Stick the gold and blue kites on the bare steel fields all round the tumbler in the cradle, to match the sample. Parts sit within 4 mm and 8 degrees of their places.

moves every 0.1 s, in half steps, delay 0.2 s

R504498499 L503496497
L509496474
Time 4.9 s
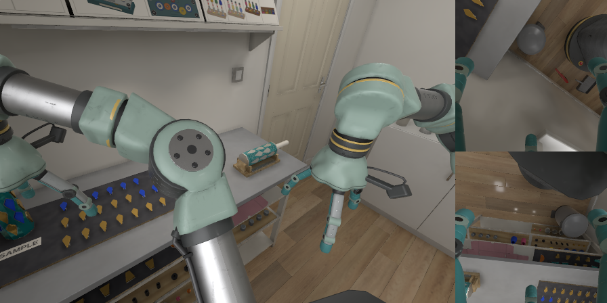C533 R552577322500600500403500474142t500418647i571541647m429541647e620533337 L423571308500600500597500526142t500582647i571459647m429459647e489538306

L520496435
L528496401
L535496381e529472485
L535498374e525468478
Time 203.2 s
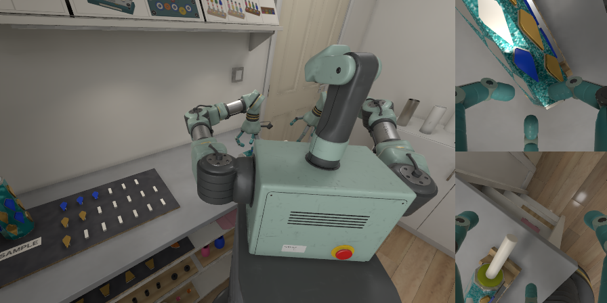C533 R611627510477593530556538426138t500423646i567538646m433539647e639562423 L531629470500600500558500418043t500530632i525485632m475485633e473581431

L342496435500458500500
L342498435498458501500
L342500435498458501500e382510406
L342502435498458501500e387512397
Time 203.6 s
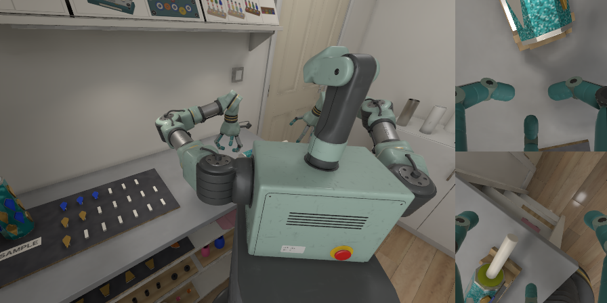C533 R611627510477593530556538426138t500423646i567538646m433539647e639562423 L506628460500600501575500434043t500530632i525485632m474485633e450584420

L342504435498458501500
L342506435498460501500
L344508435500460500500
L344508435501458502500
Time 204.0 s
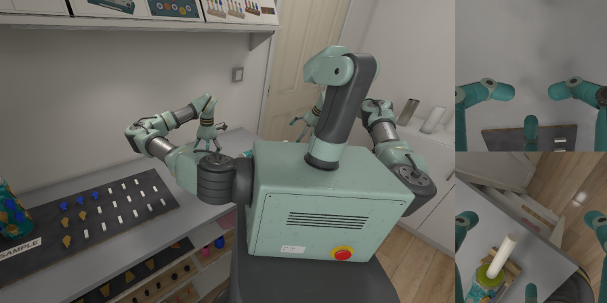C533 R611627510477593530556538426138t500423646i567538646m433539647e639562423 L481629450500600500588500453043t500530632i525485632m474485633e430585403

L344510435501458502500
L345512437499458502500
L345514437498458501500
L345516437500458500500
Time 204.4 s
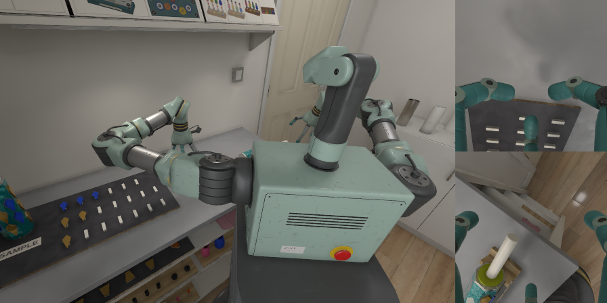C533 R611627510477593530556538426138t500423646i567538646m433539647e639562423 L455631440500600500597500475043t500530632i525485632m474485633e416584382

L345516437500458500500
L344518435501458502500
L347522436501460502500
L347524436501460502500
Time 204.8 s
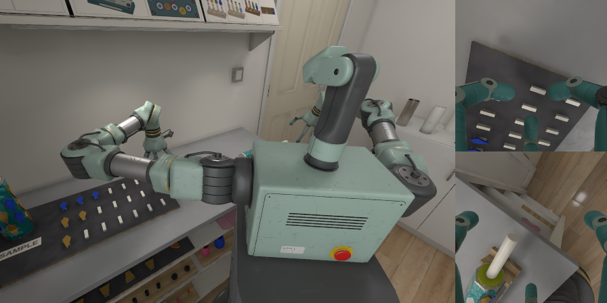C533 R611627510477593530556537426138t500423646i567538646m433539647e639562423 L429634430501600500600499498043t500530632i525485632m474485633e409580362

L347528436501460502500
L347532436500458500500
L349540437501458502500
L352550439501458502500
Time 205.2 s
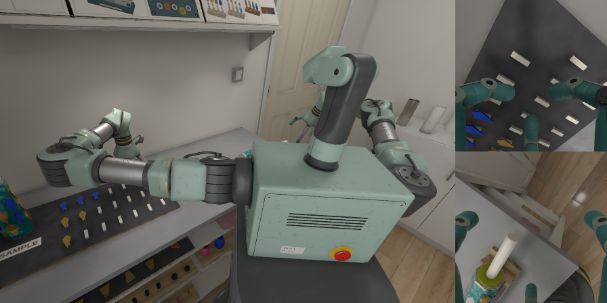C533 R611627510477593530556538426138t500423646i567538646m433539647e639563423 L404638420500600500598500521043t500530632i525485632m474485633e407575349

L368562444501460502500
L394572455501464502500
L430564469501474502500
L463540482501484502500
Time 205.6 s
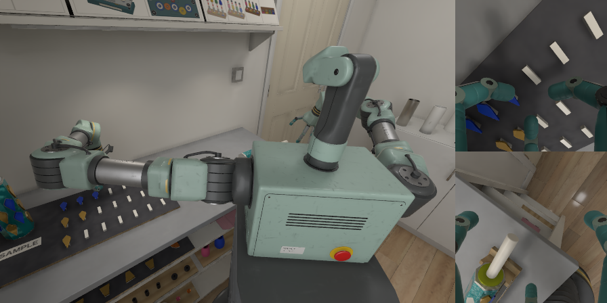C533 R611627510477593530556537426138t500423646i567538646m433539647e639563423 L380647410501600500590499543043t500530632i525485632m474485633e407573346

hold
hold
hold
hold
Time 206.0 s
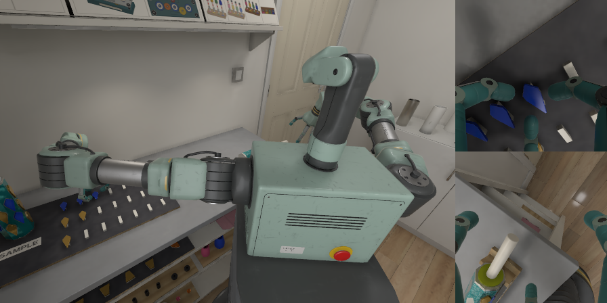C533 R611627510477593530556537426138t500423646i567538646m433539647e639563423 L371655406501600500584500554043t500530632i525485632m474485633e407576348

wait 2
L504498499
L506496498
L506496498
hold
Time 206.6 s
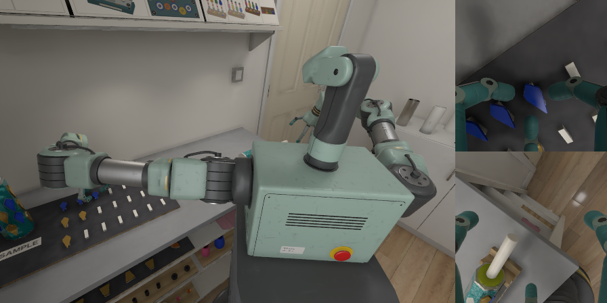C533 R611627510477593530556537426138t500423646i567538646m433539647e639563423 L371655406500600500584500554043t500530632i525485632m474485633e407576348

hold
hold
L501502498t500498500i496503500m504502500
L501506498501498502500
Lt500497500i496503500m504502500
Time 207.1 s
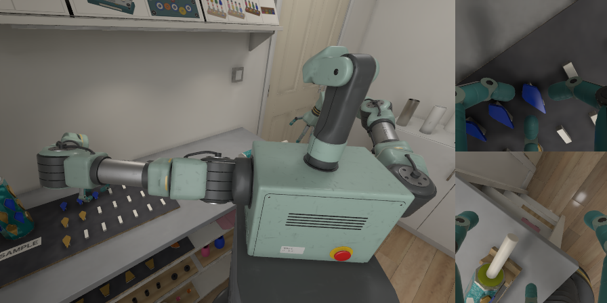C533 R611627510477593530556537426138t500423646i567538646m433539647e639563423 L371655406500600500584500554043t500530632i525485632m475485633e407576348

L504502499t500495500i496502500m504503500
Lt500495500i496502500m504503500
Lt500496500i496502500m504503500
L501498498t500497500i496502500m504502500
